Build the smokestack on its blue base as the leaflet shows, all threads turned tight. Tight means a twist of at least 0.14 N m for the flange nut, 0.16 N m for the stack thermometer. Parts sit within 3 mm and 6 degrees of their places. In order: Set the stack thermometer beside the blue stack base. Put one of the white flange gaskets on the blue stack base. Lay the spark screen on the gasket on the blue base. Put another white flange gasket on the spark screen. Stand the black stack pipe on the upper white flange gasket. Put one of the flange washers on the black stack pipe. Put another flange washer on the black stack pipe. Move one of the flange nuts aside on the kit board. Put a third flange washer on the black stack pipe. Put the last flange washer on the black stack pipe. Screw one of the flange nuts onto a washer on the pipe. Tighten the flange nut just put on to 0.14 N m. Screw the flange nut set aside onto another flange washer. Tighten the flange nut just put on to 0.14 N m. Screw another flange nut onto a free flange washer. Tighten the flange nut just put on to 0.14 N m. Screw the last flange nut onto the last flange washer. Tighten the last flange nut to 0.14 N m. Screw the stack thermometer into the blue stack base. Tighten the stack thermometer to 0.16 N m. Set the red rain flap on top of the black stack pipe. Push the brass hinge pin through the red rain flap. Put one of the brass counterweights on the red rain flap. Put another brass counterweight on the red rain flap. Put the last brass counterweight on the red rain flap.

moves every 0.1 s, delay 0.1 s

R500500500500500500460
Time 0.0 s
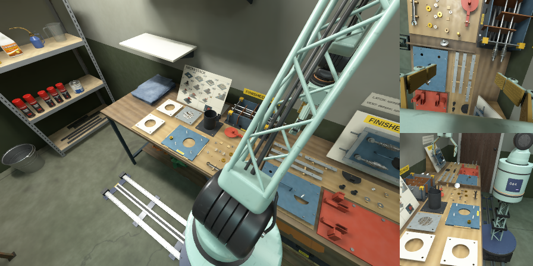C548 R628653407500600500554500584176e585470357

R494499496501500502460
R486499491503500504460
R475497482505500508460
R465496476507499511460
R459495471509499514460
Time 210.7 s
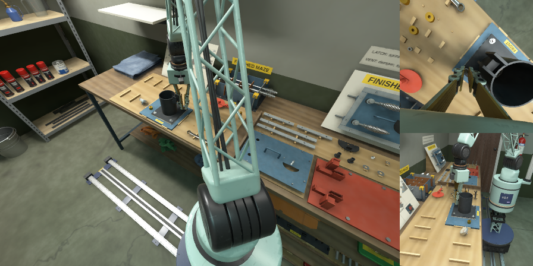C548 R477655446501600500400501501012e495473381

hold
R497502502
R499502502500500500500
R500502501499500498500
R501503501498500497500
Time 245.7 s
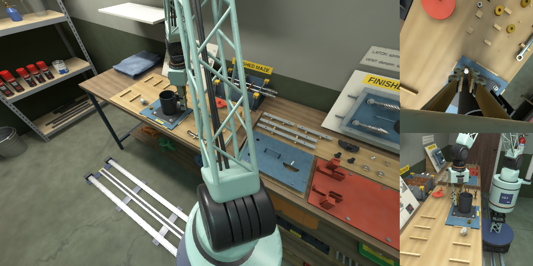C548 R477656446504600496476497403012e493476383

R501500500502542498500
R501500500502542497500
R501500500501536498500
R500500500501520498500
hold
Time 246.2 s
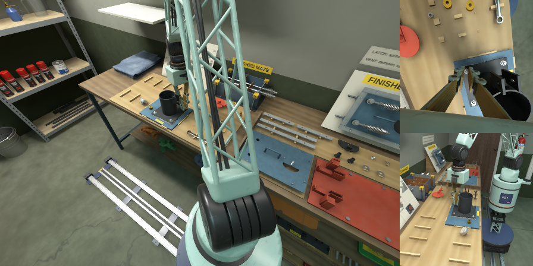C548 R477656446503600496415500448012e493476383

hold
R501500500500499500510
R501500500500500500507
hold
hold
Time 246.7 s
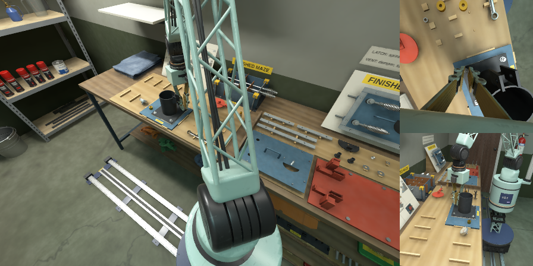C548 R477656446504600496414501449018e493476383

R500500500500498500500
R500500500499486501500
R500500500499470501500
R500500500499460502500
R499500499499457502500
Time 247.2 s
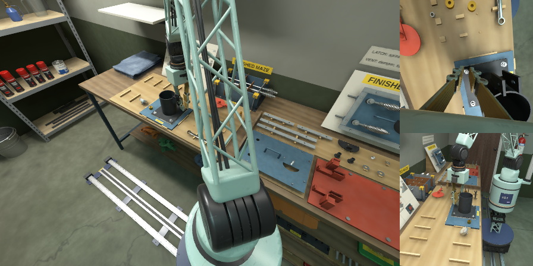C548 R477656446504600496432500427019e493476383

R500500500498457502500
R500500500498458501500
R500500500498458502500
R500500500499458502500
R500500500499458502500
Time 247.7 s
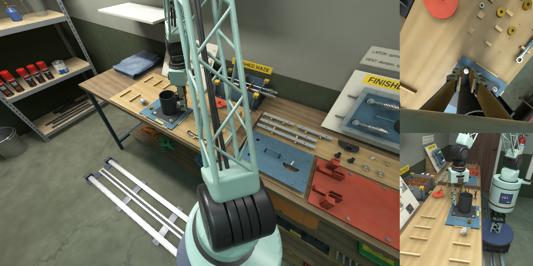C548 R477656446503600496503496400019e493476383

R500500500499458502500
R500500500498458502500
R500500500498458501500
R500500500498458501500
R500500500499458502500
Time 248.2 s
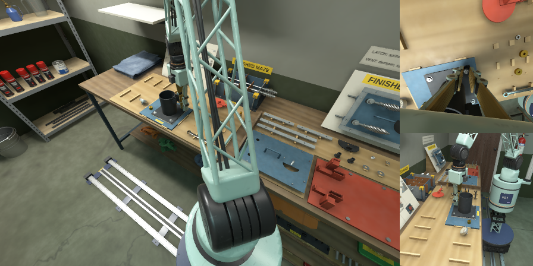C548 R477656446504600496572494431019e493476383

R501500500499458502500
R500500500499458502500
R500500500498458502500
R500500500498458502500
R500500500498458502500
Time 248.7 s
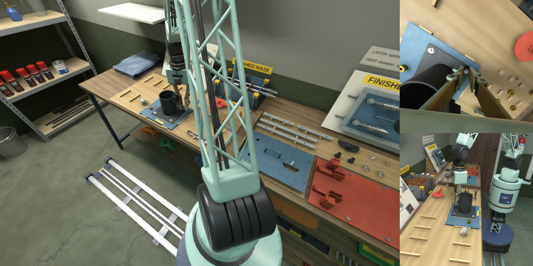C548 R478656446503600496600497501019e493476383

R500500500499458502500
R500500500499458502500
R500500500499458501500
R500500500499458501500
R500500500498457502500
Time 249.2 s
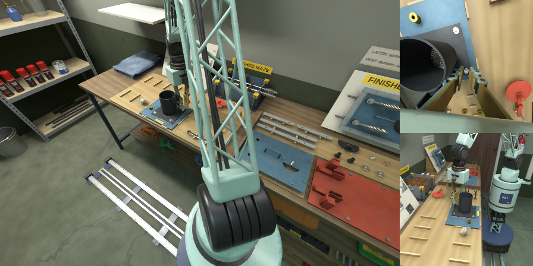C548 R477656446504600496571500570019e493476383

R500500500498458502500
R500500501498458502500
R499500500499458502500
R500500500499458502500
R500500499499458502500
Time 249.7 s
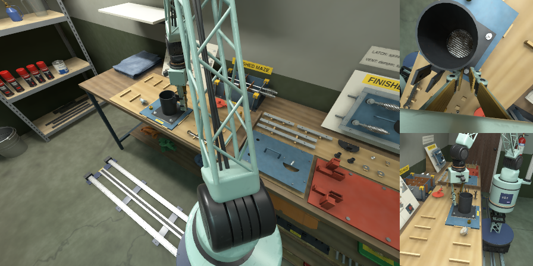C548 R477656446503600496502504600019e493476383

R500500500499458502500
R500500500499458502500
R500500500498458501500
R500500500498458501500
R500500500499461502500
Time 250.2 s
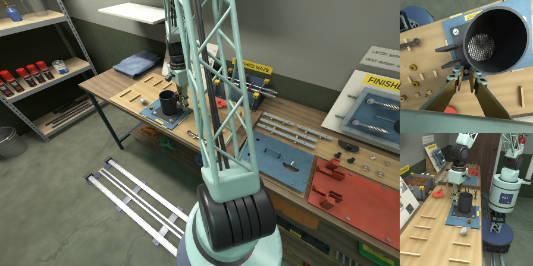C548 R477656446504600496431506573019e493476383

R501500500499475501500
hold
R499500501500499500500
R500500500500500500481
hold
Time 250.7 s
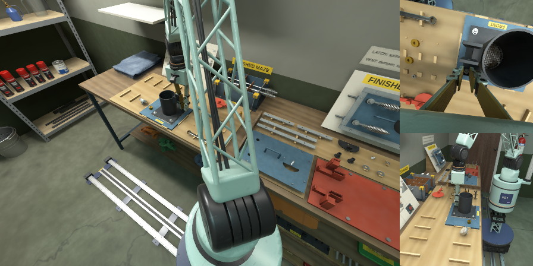C548 R477656446504600496413505549019e493476383

hold
hold
hold
hold
R500500500500503500500
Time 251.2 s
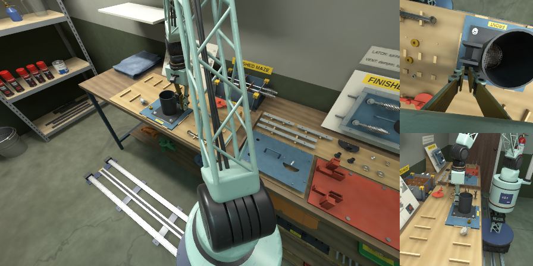C548 R477656446504600496413505549012e493476383

R500500500501517499500
R500500500501533498500
R500500500501541498500
R500500500501542498500
R500500500502542497500
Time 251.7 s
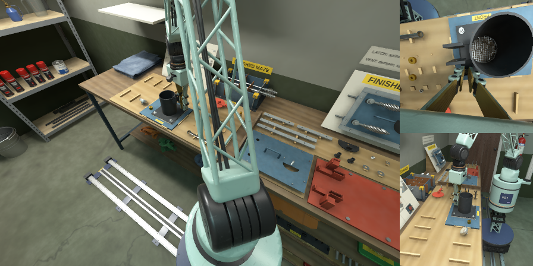C548 R477656446502600496445505583012e494476383

R500500500502542497500
R500500500501542498500
R500500500500542499500
R500500500501542498500
R500500500501542498500
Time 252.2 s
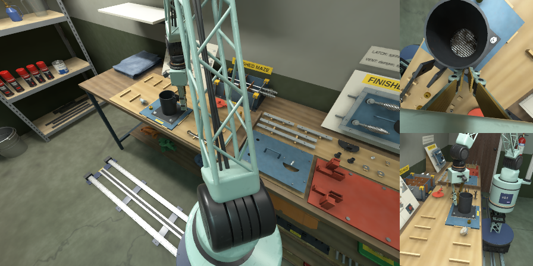C548 R477656446503600496518503598012e493476383

R500500500501542498500
R500500500501542499500
R500500500502542498500
R500500500502542497500
R500500500502543497500
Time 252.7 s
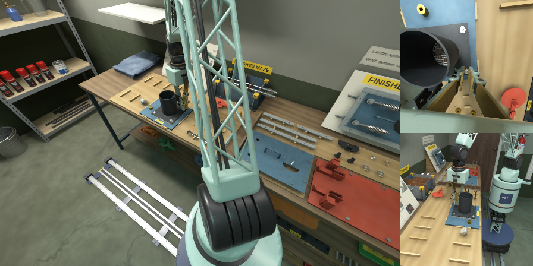C548 R477656446503600496582500558012e493476383

R500500500502542498500
R500500500502542499500
R500500500502542498500
R500500500501542497500
R500500500501542497500
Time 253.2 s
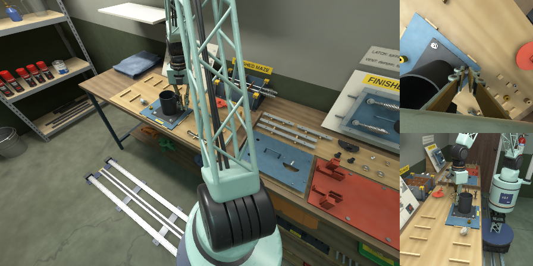C548 R477656446503600496599496484012e493476383

R500500500501542498500
R500500500502542498500
R501500500502542497500
R500500500501542497500
R500500500501542498500
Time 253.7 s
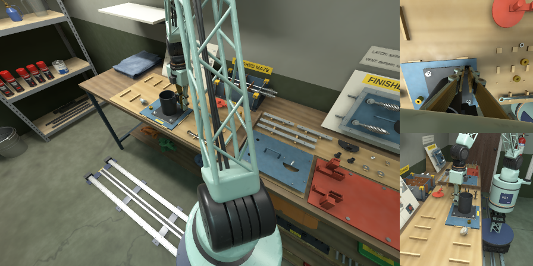C548 R477656446503600497559495420012e493476383

R500500500501542498500
R501500500501543497500
R501500500501542498500
R501500500501542498500
R501500500501542498500
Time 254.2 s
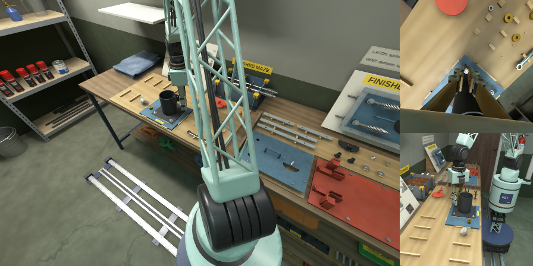C548 R477656446503600496486496401012e493476384

R500500500502542497500
R501500500502542498500
R500500500502542498500
R501500500501537498500
R500500500501522498500
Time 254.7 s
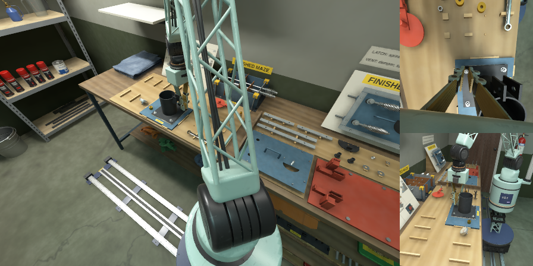C548 R477657446503600496426499432012e493476383

hold
hold
R501500500500500500510
R501500500500500500507
hold
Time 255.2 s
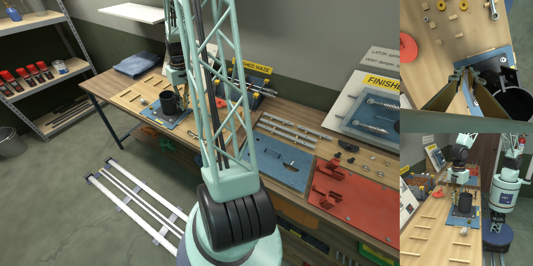C548 R478657446504600496414501448017e493476384

hold
hold
R500500500500488500500
R500500500499471501500
R500500500499460502500
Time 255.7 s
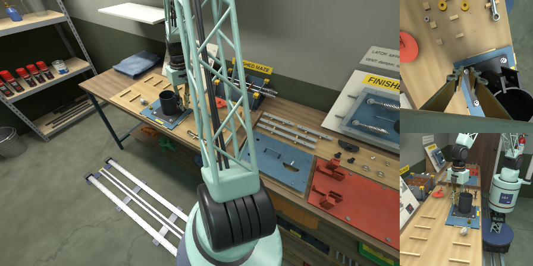C548 R478657446504600496421501438019e493476383

R500500500498458502500
R500500499498458502500
R499500500498458502500
R500500500499458502500
R500500500499458502500
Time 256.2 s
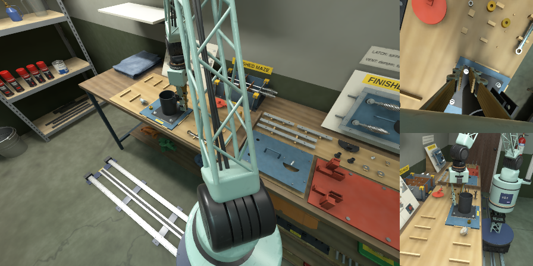C548 R477656446504600496486496401019e493476383

R500500500498458502500
R500500500498458502500
R500500500499458502500
R500500500499458502500
R500500500499458501500
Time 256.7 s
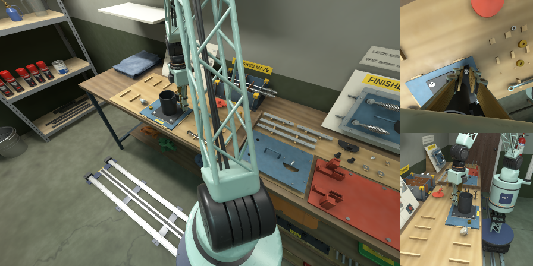C548 R477656446503600496559495420019e493476383

R500500500498458501500
R500500500498457502500
R500501501498457502500
R500500500499458502500
R500500499499458502500
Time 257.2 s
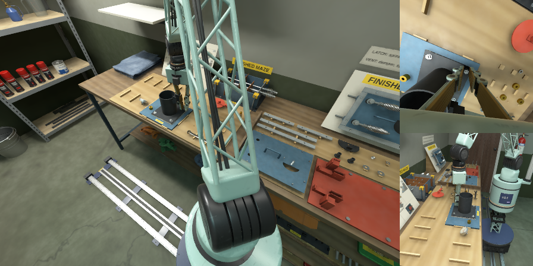C548 R477657446504600496599496485019e493476383

R500500500499458502500
R500500500498458502500
R500500500498458501500
R500500500499458501500
R500500500499458502500
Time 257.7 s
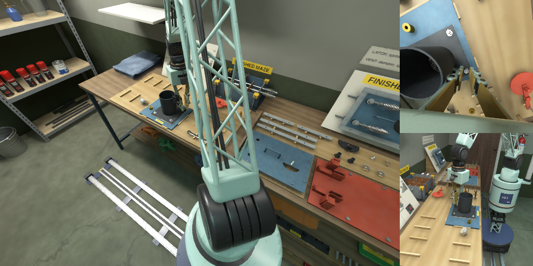C548 R477657446504600496582499558019e493476383

R500500500499458502500
R500500501498458502500
R500500500498458502500
R500500500498458502500
R500500499499458502500
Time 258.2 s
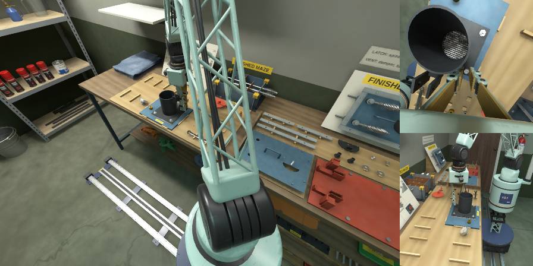C548 R478657446503600496518504598019e493476383

R500500500499458502500
R500500500499458502500
R500500500499458502500
R500500500499457501500
R500500500499457501500
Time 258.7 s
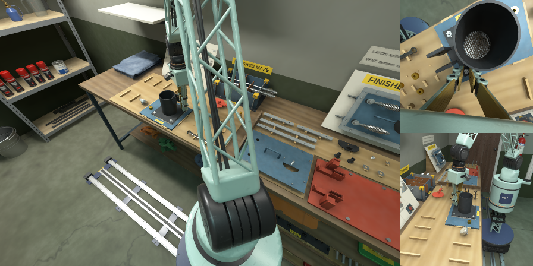C548 R477657446503600496451505587019e493476383

R500500500498460502500
R500500500499474501500
hold
R499500500500499500500
R501500500500500500481
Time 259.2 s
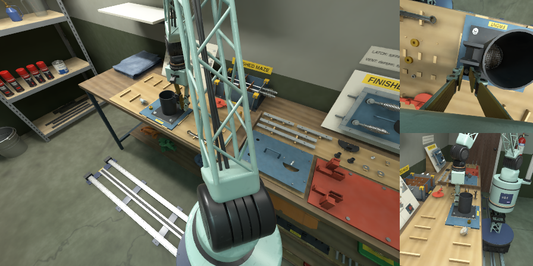C548 R477657446504600496413505548019e493476383

hold
hold
hold
hold
hold
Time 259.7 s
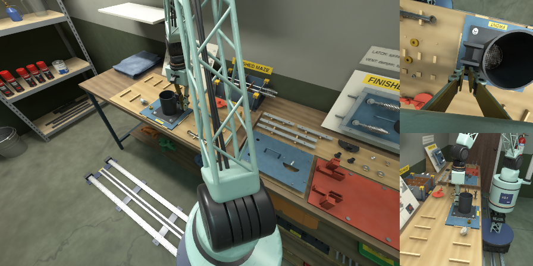C548 R477657446503600496412505548012e493476383

R500500500500502500500
R500500500500516499500
R500500500500532498500
R500500500501540498500
R500500500501542497500
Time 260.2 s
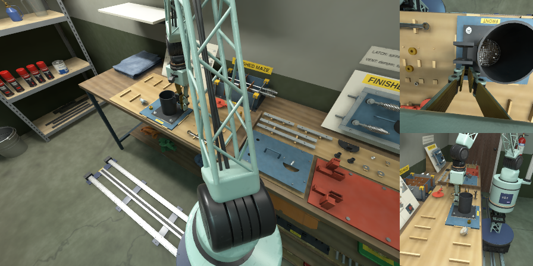C548 R477657446503600496431505572012e494476383

R500500500501542497500
R500500500501542497500
R500500500501542498500
R500500500501542498500
R501500500501542498500
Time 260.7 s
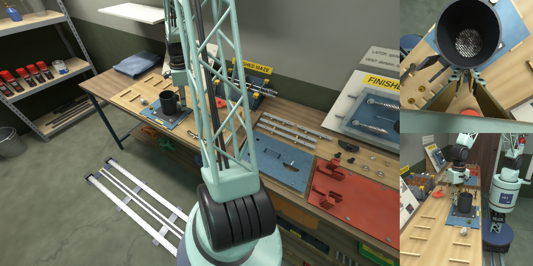C548 R477657446503600496501504600012e493476383

R501500500501543498500
R500500500501542498500
R500500500501542498500
R500500500501542498500
R501500500501543498500
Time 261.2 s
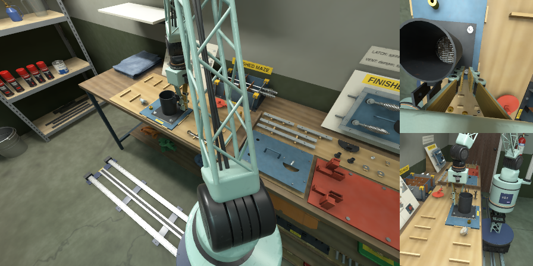C548 R477657446503600496571501571012e493476384

R500500500502542498500
R500500500502542497500
R500500500502542497500
R500500500501542498500
R500500500501542498500
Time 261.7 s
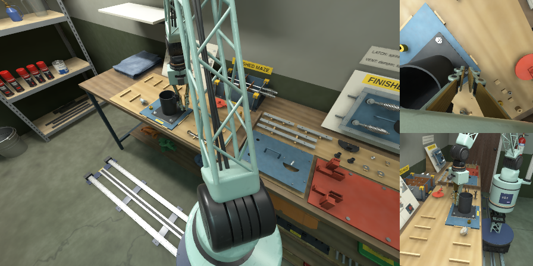C548 R477657446503600496600497501012e493476384

R500500500502542497500
R500500500502542497500
R500500500502542497500
R500500500501543498500
R500500500501543498500
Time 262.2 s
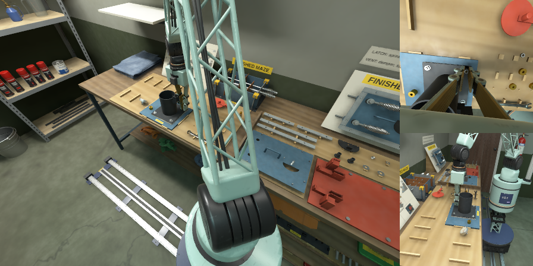C548 R477657446503600496572495431012e493476383

R501500500501542498500
R500500500501541498500
R500500500501533498500
R500500500501522498500
R500500500500511499500
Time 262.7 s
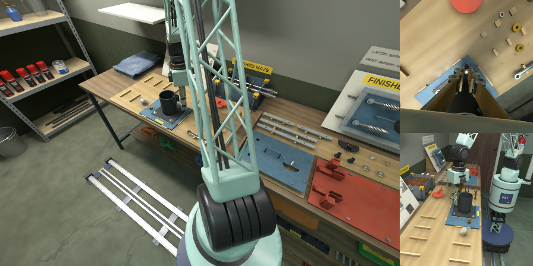C548 R477657446504600496512496401012e493476383

hold
hold
R501500500500517500500
R501500500501534499500
R500500500501542498500
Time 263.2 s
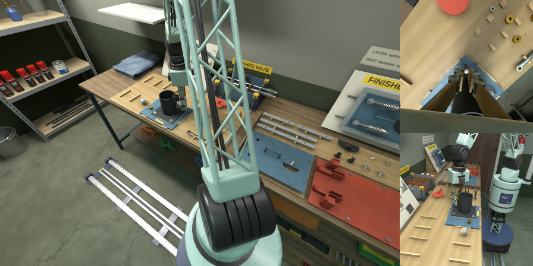C548 R477657446503600496490496401012e493476383

R500500500501542497500
R500500500501536498500
R500500500501526499500
R501500500501515500500
hold
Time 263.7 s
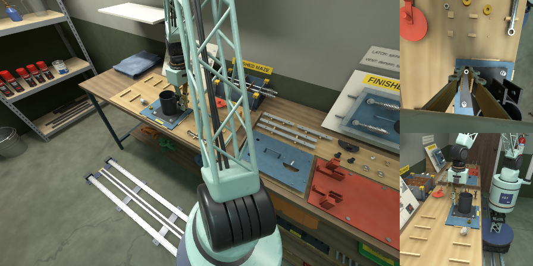C548 R477657446503600495434499425012e493476384

hold
R500500500500500499510
R500500500500500499507
hold
hold
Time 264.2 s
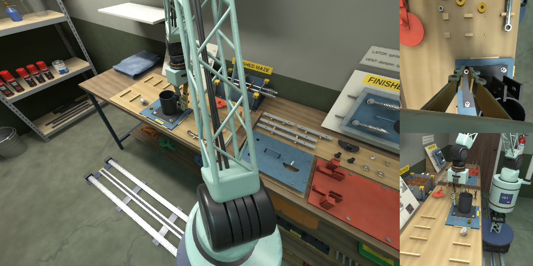C548 R477657446504600495432499426019e493476384

hold
R500500500500489501500
R500501500499473501500
R500501500499462502500
R499501500499459502500
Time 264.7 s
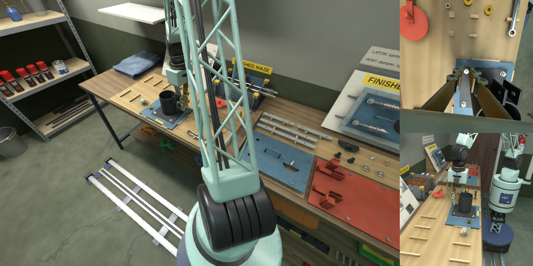C548 R477657446504600496452498412019e493476384

R500501499498458502500
R500501499498458501500
R500501500498458502500
R499501500498458502500
R500501500498459502500
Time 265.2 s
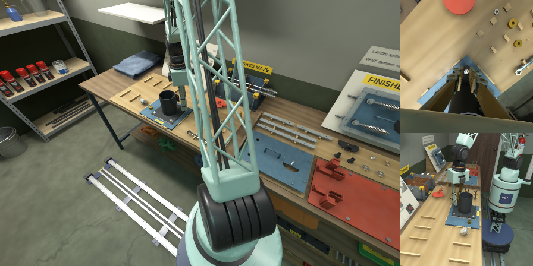C548 R478657446503600496526495404019e493476384

R500501499499459502500
R500501500499459502500
R500501500498458501500
R499501500498458501500
R499501499499460502500
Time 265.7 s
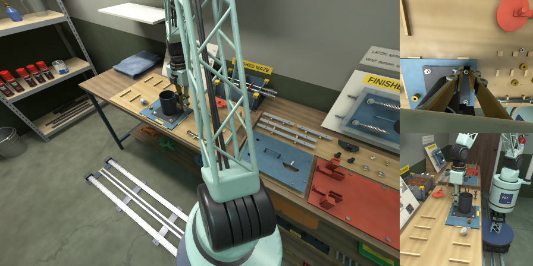C548 R478657446504600496586495448019e493476384

R500501499499472501500
hold
hold
R500501500500500500481
hold
